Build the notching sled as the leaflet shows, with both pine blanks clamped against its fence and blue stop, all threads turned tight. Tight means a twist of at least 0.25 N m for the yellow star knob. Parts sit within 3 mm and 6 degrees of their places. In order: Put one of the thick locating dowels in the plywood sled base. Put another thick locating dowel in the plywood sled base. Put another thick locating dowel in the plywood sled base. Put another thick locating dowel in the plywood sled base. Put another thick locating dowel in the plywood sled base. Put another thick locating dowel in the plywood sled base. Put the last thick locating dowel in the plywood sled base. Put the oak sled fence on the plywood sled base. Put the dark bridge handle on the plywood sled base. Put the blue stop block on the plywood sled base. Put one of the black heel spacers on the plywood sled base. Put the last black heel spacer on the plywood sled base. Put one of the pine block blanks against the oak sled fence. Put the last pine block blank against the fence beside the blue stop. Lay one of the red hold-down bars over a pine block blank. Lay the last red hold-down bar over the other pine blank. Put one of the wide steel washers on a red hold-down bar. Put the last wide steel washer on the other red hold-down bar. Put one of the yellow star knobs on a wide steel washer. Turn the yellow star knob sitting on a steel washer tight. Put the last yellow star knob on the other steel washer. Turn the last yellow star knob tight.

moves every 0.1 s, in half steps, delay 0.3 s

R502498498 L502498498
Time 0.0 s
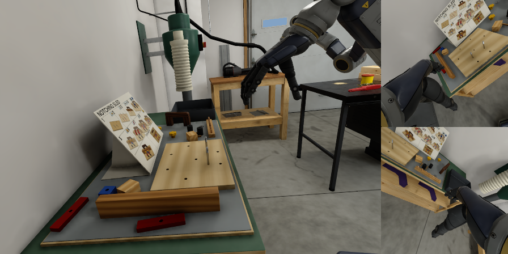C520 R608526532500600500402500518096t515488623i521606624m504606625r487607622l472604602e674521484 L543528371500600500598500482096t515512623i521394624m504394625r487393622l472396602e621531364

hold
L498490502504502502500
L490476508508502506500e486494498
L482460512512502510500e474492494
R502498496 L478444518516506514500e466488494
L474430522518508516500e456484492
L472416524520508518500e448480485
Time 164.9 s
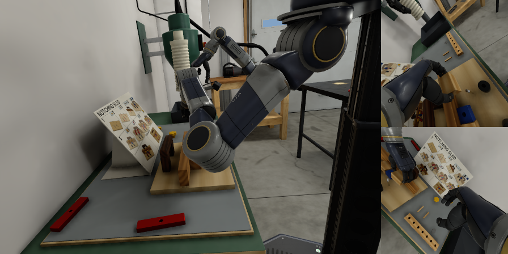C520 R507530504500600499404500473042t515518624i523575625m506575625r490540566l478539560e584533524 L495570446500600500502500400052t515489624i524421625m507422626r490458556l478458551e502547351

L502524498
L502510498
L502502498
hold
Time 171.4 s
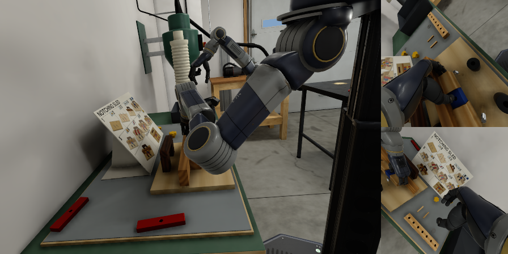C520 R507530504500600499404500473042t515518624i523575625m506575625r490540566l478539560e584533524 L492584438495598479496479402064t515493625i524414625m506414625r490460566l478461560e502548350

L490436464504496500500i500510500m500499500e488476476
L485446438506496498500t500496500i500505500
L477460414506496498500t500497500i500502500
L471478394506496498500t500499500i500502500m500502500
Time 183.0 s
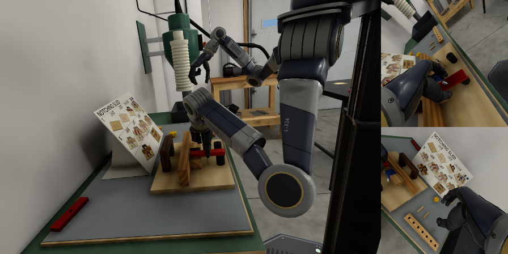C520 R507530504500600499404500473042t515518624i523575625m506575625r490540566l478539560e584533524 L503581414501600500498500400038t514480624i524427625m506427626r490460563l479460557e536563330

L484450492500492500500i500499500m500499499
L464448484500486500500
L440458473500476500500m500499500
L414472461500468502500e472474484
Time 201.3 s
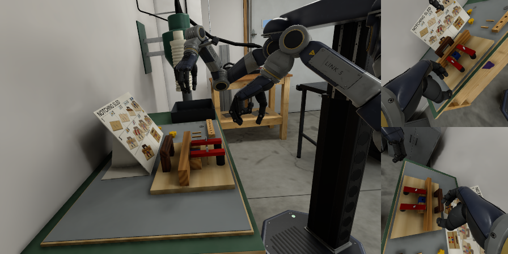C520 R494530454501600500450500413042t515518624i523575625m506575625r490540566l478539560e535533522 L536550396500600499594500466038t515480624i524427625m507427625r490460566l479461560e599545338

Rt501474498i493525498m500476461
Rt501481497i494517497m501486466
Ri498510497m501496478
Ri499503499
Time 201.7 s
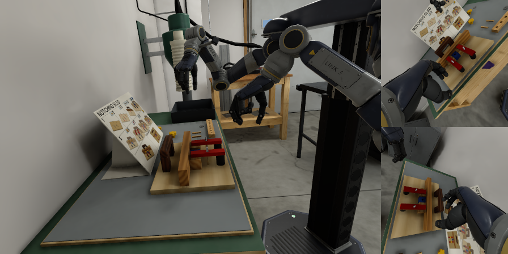C520 R494530454501600500450500413051t514507626i521588627m505557613r490540566l478539560e535533522 L536550396500600499594500466038t515480624i524427625m507427625r490460566l479461560e599545338

Rm500500495
Ri499502499
hold
Rt499507501i499497501
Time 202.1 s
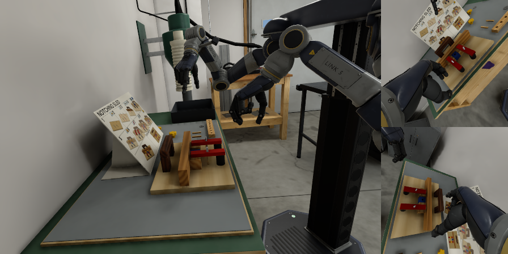C520 R494530455501600500450500413070t515488623i516604624m506544576r490540566l478539560e535533522 L536550396500600499594500466038t515480624i524427625m507427625r490460566l479461560e599545338

R504506510t500515501i500489502
R506516522500498500500t500515499i500483498
R508534542500496500500t500512495
R509550562500494500500t500510488i500489488
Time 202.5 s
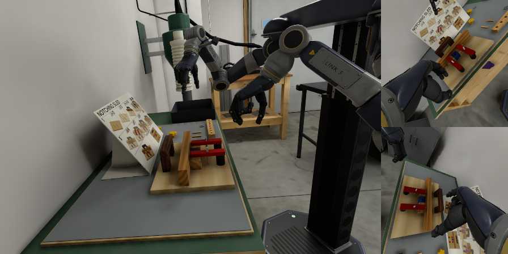C520 R494530454501600500450500413070t515490624i515605624m506544575r490540566l478539560e535533522 L536550396500600499594500466038t515480624i524427625m507427625r490460566l479461560e599545338

R511562578500494500500t501511484i501488484
R513572590500494502500t501510487i501489487
R513576596500492502500t499502497i500500499
R513576596500492500500t499503499i499499501m500500498r500501499l501500499e576544519
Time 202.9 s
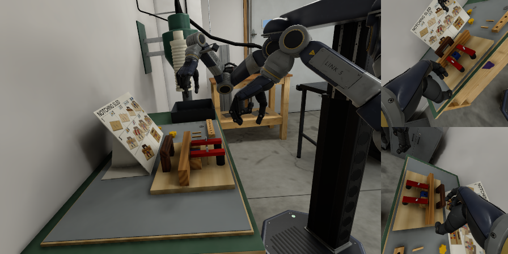C520 R495537464501600500452500412042t515508619i515586620m506544575r490540566l478539560e542540527 L536550396500600500594500466038t515480624i524427625m507427625r490460566l479461560e599545338

R513576594500492500500t500502499i500500498m500500499r500501500l501500500e570534513
R513578594500492500500i501496496r500500499e562530507
R513578596500492500500t501504498i501495497m500500497r500500497l500500498e554524505
R515576596500492500500t501507498i501493498
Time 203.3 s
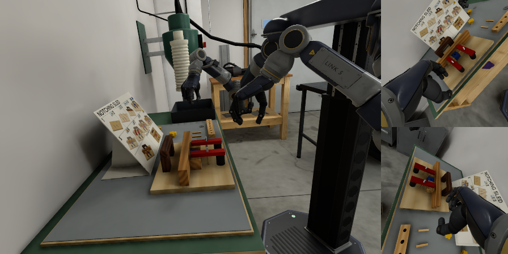C520 R497554484500600499457499410030t516516609i516579611m506544574r490540566l479539559e559552532 L536550396500600499594500466038t515480624i524427625m507427625r490460566l479461560e599546338

R515574594500492502500i501494499m500500497r500500497l500500497
R513576594502492502500t500498500i500500501m500500503r500500503l500500502
R511576592502492500500t500497501i500504502r500500502l500500502
R511572584500492500500i499504501r500500502
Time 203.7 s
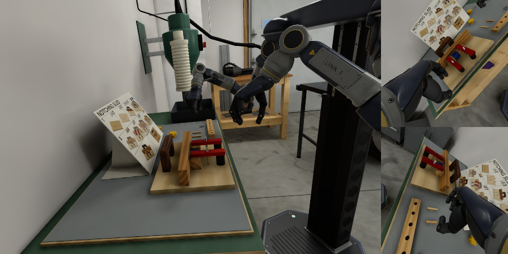C520 R500572506500600498463498407022t516521606i517572607m506544571r490540563l479540558e572558533 L536550396500600499594500466038t515480624i524427625m507427625r490460566l479461560e599546338

R509562568500494502500r500500501l500500501
R508552550502496502500
R506536528
R504520510502498500500
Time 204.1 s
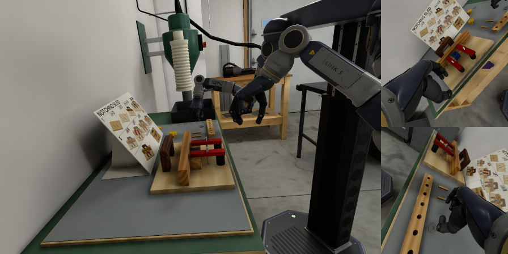C520 R502589526500600497468497405023t517521606i517573608m506544574r490540565l479539559e577558534 L536550396500600499594500466038t515480624i524427625m507427625r490460566l479461560e599546338

R504508502e502494506
hold
hold
hold
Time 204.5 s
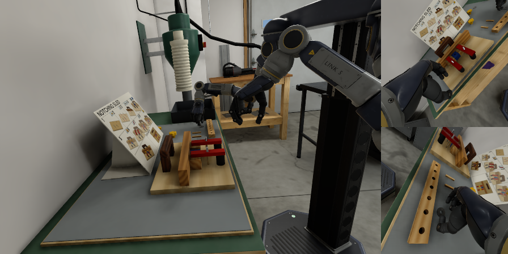C520 R503598534499600497471497404023t517521606i516574607m506544574r490540566l479539560e577558535 L536550397500600499594500466038t515480624i524427625m507427625r490460566l479461560e599546338

hold
hold
R500498498
hold
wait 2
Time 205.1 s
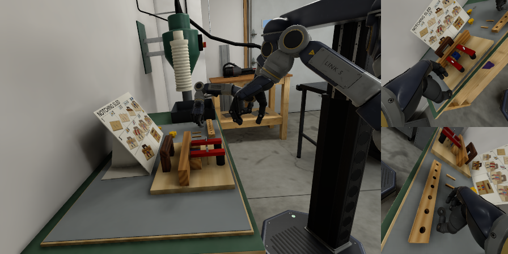C520 R503599534499600498471498404023t517521606i516574607m506544574r490540566l479539560e577557535 L536550396500600499594500466038t515480624i524427625m507427625r490460566l479461560e599545338

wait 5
R502500500
R502506504
R500510504
R502512502
R502510500
R502508500
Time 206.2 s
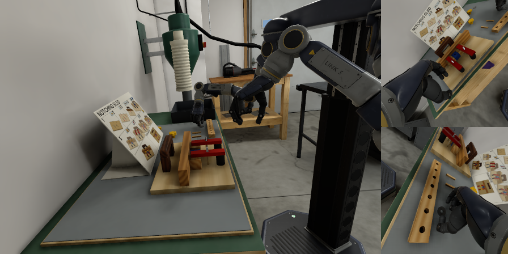C520 R502599534499600498471498404023t517521606i516574607m506544574r490540566l479539560e577557535 L536550396500600499594500466038t515480624i524427625m507427625r490460566l479461560e599545338

R502506498
R504506498t500499500
Rt501505500i501495500
hold
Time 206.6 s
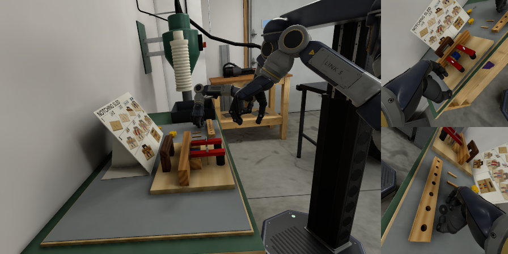C520 R502602535499600498471498404023t517521606i516574607m506544574r490540566l479539560e577557535 L536550396500600499594500466038t515480624i524427625m507427625r490460566l479461560e599545338

Rt501504501
R502504498t500503501i500496501
Ri500496501
R502504498498500500500i500495500
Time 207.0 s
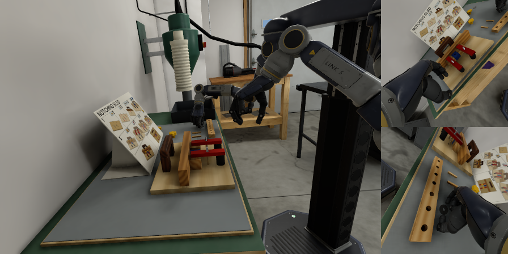C520 R502602535499600498471498404019t517523606i517570607m506544574r490540566l479539560e577557535 L536550396500600499594500466038t515480624i524427625m507427625r490460566l479461560e599545338

Rt501503500i501495500
Rt501503500i501495500
Rt500499500i500499500
Rt500502500i500498499m500500499r500500499l500500499
